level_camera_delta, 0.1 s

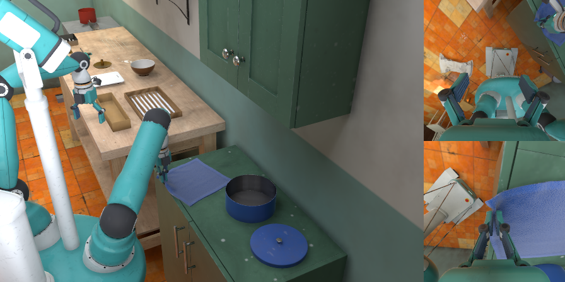R -220 1085 1470, 0 100 0, 81 0 59, 4. L -472 781 1431, 0 100 0, 95 0 -32, 96. Camera 1111, -1 52 85, 100 1 0

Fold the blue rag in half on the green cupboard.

R501501501500500500499 L500500500
